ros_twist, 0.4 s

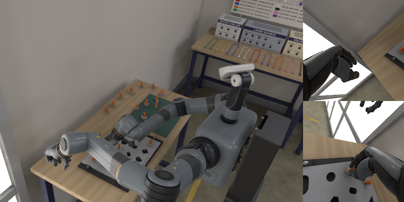R 488 241 51, 1 1 -100, 59 80 2, 4, tips 17 36 123, 24 57 124, 6 56 124, -13 42 57. L 522 456 187, 0 0 -100, -100 0 0, 23, tips 17 -27 124, 25 -66 125, 6 -66 124, -13 -40 66. Base. Camera -109 901 1043, 41 -71 -58, -82 -56 10

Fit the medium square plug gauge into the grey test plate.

right_twist: {linear: {x: 0.000, y: 0.001, z: -0.006}, angular: {x: 0.00, y: 0.00, z: 0.00}}
right_gripper: {position: 0.007}
right_thumb: {thumb_x: -0.003, thumb_y: -0.025, thumb_z: 0.006}
right_index: {index_x: 0.000, index_y: 0.019, index_z: 0.005}
right_middle: {middle_x: 0.000, middle_y: 0.014, middle_z: 0.004}
right_ring: {ring_x: 0.000, ring_y: 0.000, ring_z: 0.000}
left_twist: {linear: {x: 0.000, y: 0.000, z: 0.000}, angular: {x: 0.00, y: 0.00, z: 0.00}}
left_gripper: {position: 0.023}
left_thumb: {thumb_x: 0.000, thumb_y: 0.000, thumb_z: 0.000}
left_index: {index_x: 0.000, index_y: 0.000, index_z: 0.000}
left_middle: {middle_x: 0.000, middle_y: 0.000, middle_z: 0.000}
left_ring: {ring_x: 0.000, ring_y: 0.000, ring_z: 0.000}
cmd_vel: {linear: {x: 0.000, y: 0.000}, angular: {z: 0.000}}
